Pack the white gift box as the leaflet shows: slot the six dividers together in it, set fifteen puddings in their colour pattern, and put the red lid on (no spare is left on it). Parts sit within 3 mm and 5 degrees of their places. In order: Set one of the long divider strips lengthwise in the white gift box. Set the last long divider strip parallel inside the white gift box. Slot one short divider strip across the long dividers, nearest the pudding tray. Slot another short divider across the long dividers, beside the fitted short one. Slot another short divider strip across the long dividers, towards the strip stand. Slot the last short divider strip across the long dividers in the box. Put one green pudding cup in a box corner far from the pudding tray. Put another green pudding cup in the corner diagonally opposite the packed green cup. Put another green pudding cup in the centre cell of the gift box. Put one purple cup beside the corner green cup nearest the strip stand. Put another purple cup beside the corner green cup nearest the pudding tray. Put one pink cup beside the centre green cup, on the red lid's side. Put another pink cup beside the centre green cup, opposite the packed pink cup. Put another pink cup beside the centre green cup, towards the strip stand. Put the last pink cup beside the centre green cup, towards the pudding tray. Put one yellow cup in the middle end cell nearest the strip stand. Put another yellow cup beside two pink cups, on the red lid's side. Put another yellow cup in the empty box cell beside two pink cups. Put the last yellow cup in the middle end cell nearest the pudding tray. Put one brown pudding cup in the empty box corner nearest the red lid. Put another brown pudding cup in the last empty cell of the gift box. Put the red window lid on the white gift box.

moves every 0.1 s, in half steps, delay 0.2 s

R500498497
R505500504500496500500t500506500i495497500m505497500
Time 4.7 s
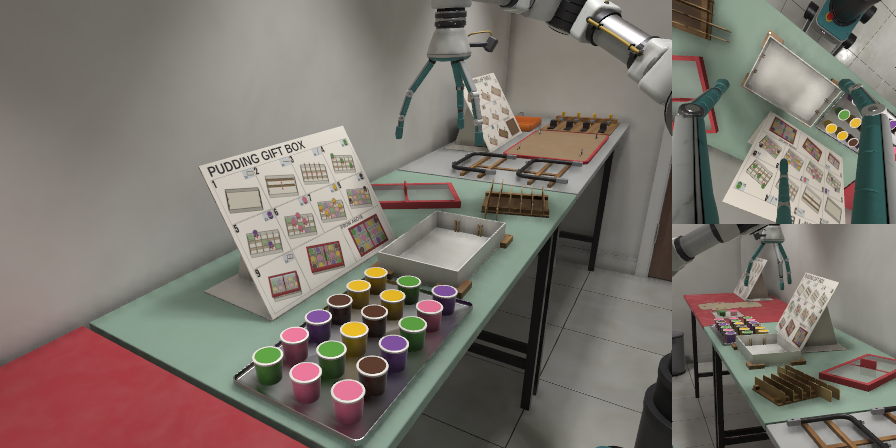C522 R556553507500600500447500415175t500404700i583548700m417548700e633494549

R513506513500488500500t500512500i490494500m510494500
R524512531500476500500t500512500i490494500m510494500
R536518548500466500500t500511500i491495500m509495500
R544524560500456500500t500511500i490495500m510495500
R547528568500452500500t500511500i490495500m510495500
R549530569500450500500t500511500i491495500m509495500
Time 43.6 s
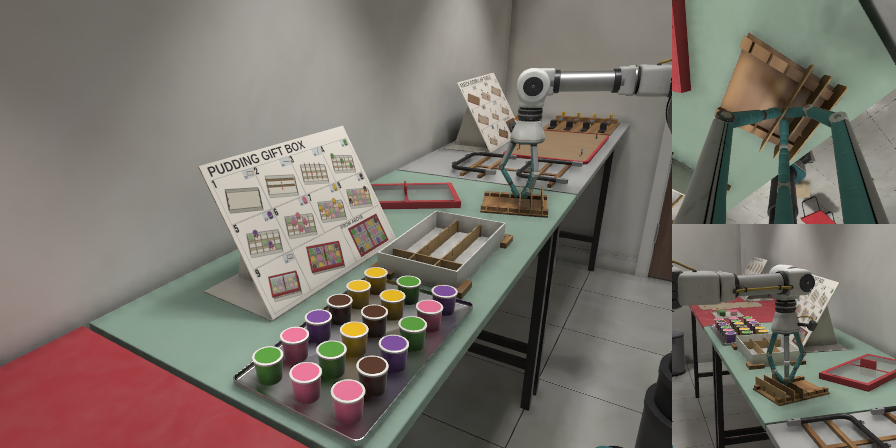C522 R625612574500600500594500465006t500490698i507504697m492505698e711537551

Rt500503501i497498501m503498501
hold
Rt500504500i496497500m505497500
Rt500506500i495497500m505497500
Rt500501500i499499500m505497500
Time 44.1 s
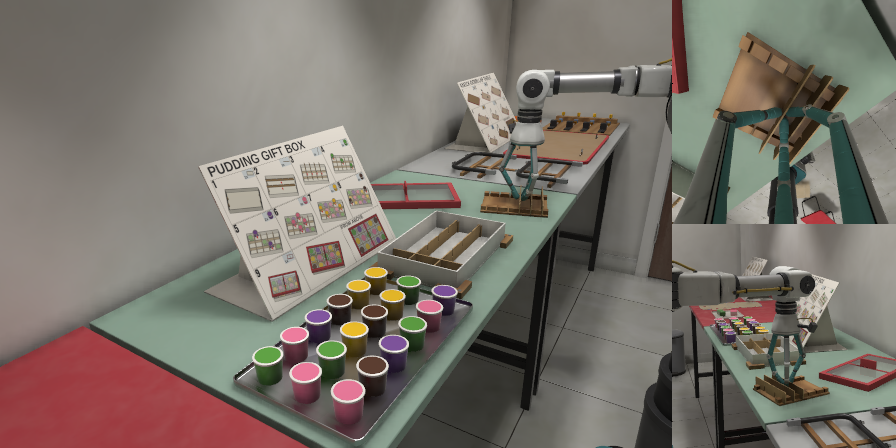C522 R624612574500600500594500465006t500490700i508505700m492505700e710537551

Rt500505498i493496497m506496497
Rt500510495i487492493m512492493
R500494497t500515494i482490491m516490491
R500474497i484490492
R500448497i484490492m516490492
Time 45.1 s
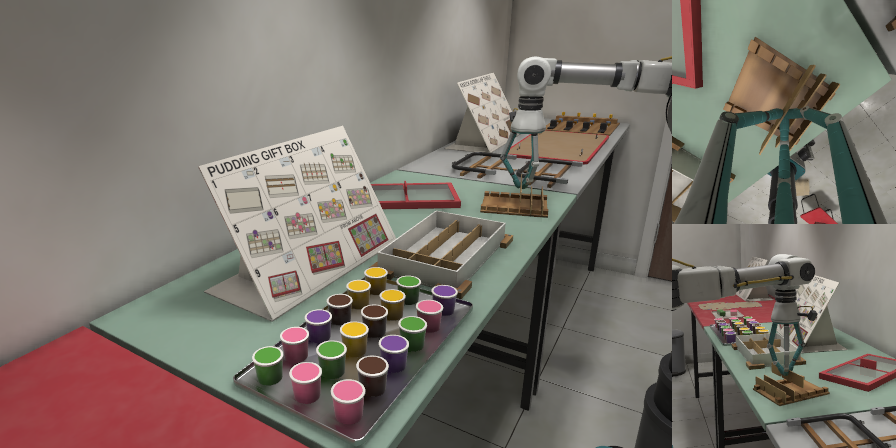C522 R624602574500600500594500466000t500493699i504503699m496503699e710536551

R403486388497450500500
R399494384497448500500
R400498383496446502500e402460533
R400500380496446502500e393452528
R400498383496446502500
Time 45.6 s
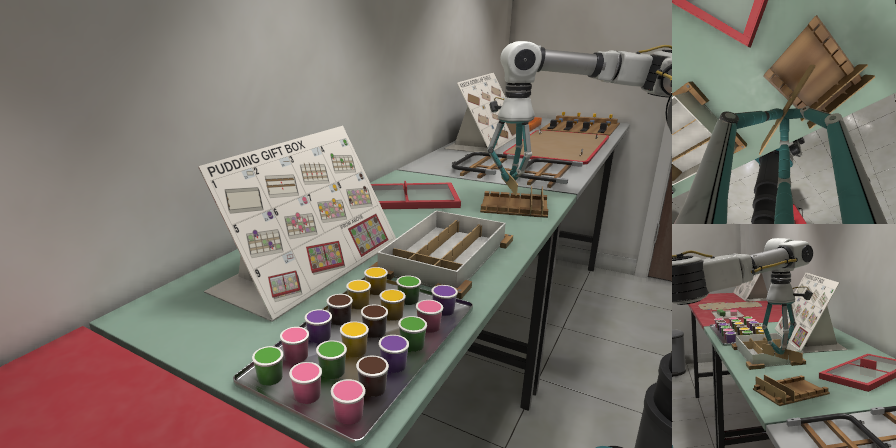C522 R608594556500600500600500494000t500493699i504503699m496503699e696532557

R400498383497446500500
R400500383497446500500
R400500383497446500500e367468506
R401500381496446502500
R401500381496448502500
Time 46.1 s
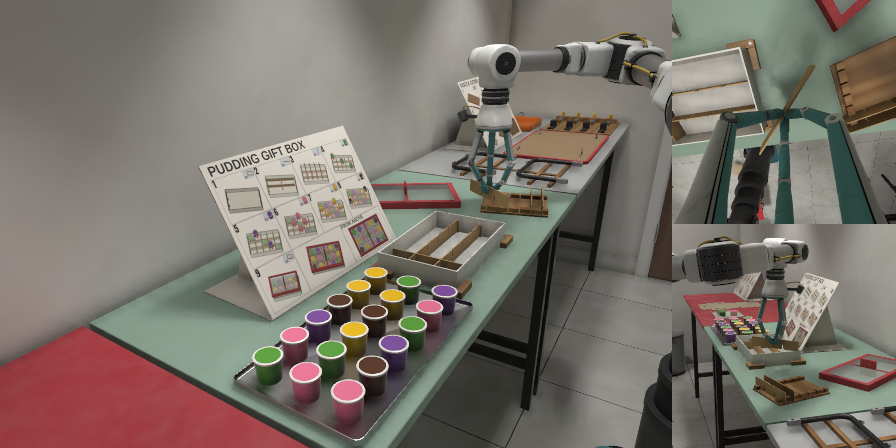C522 R586595532501600498594500534000t500493699i504503699m496503699e666522563

R398500381496448502500
R398500381497446500500
R400500383497446500500e356490463
R408502389497450500500e368492458
R419504404499458502500
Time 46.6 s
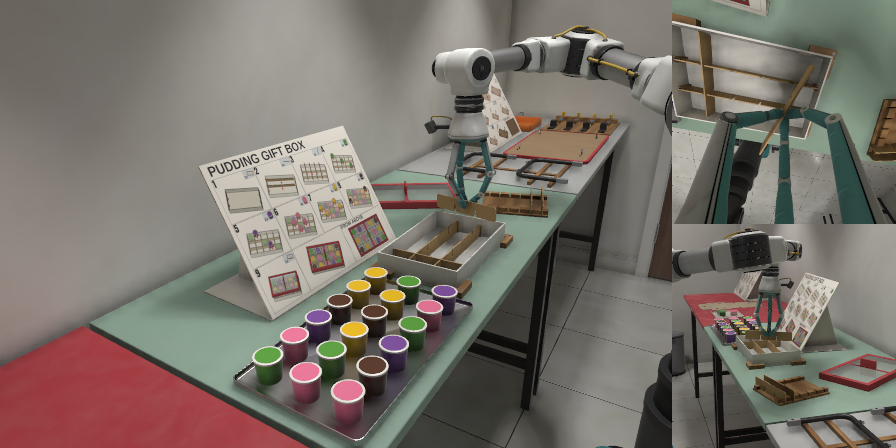C522 R567595509502600496576501565000t500493699i504503699m496503699e637518558

R442514428499470502500
R465522455499480502500
R482520477
R493512489
hold
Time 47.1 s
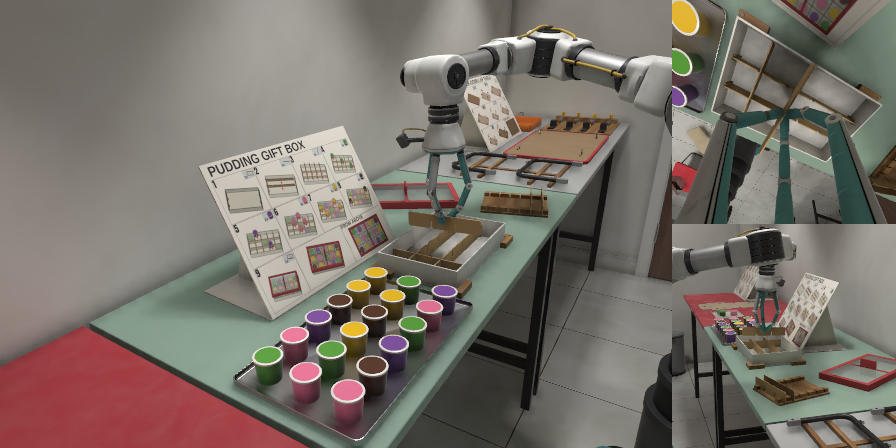C522 R553597494503600496559501581000t500493699i504503699m496503699e620518552

hold
hold
hold
R500506497500502497500
R500514497499502494500
R500520497
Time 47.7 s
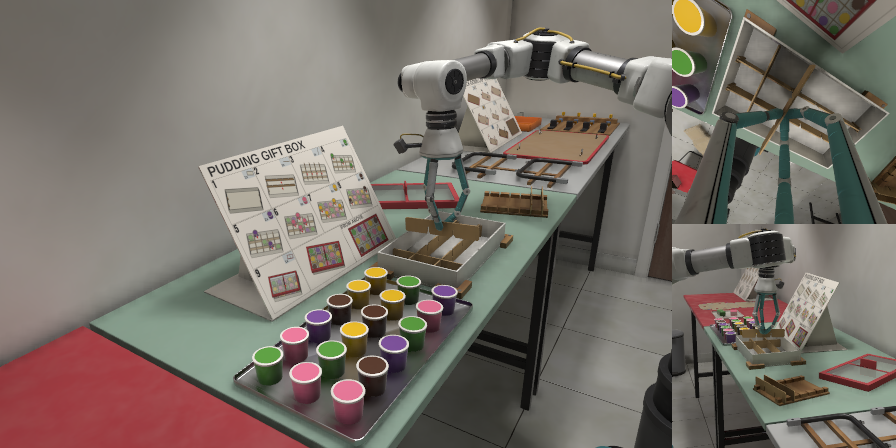C522 R553599494503600495558502582000t500493699i504503699m496503699e620519552

R498518499
R500514500
R500512500
R497510500
R497508500
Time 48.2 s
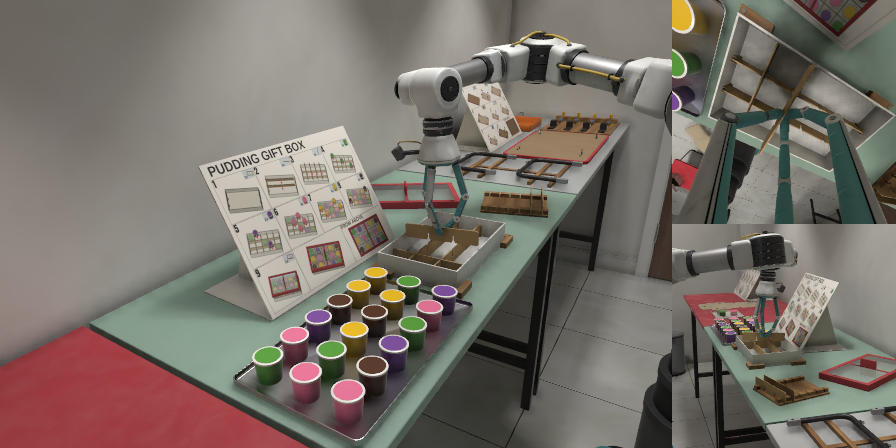C522 R553603494506600495559501581000t500493699i504503699m496503699e618521552

R498506499503500503500
R500508497505500507500
R502514494506500508500
R505522494505500507500
R504528495
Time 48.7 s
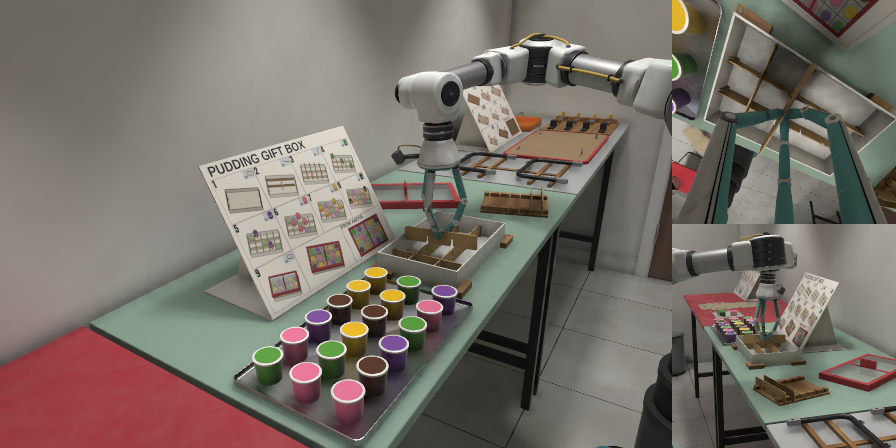C522 R552604494504600496558501581000t500493699i504503699m496503699e618521552

R504532495
R503532497
R503530497
R501528498
R500524497
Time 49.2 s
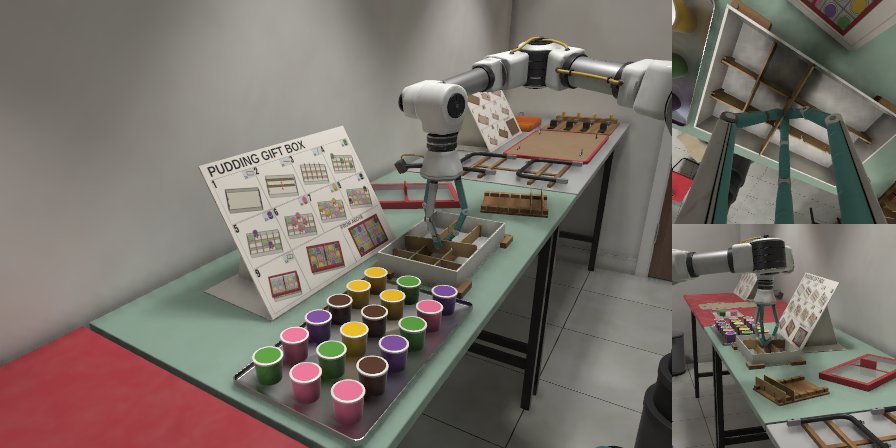C522 R553611494502600498559501581000t500493699i504503699m496503699e618524552

hold
R500506497
hold
hold
Rt500507498i492495497m508495497
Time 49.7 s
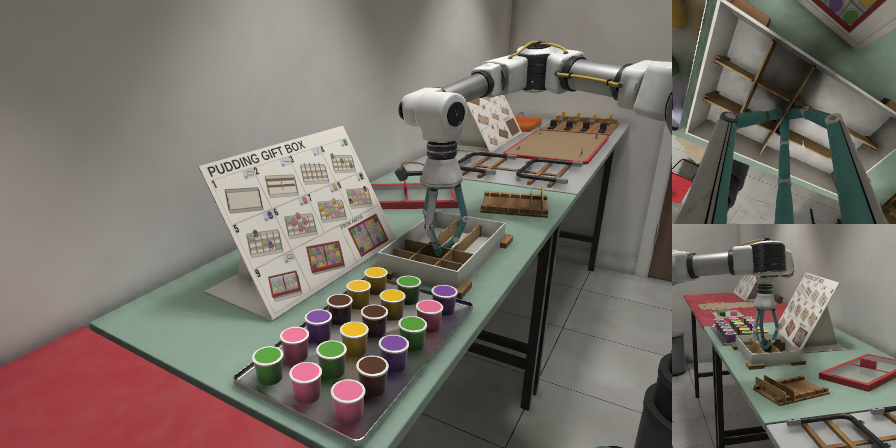C522 R553613494502600498558501581000t500493699i504503699m496503699e618526552

Rt500499500i500500501m500500501
R501500498i501500500m499500500
Rt500498500i501500500m499500500
Rt500498500i502501499m498501499
R500492497t500498500
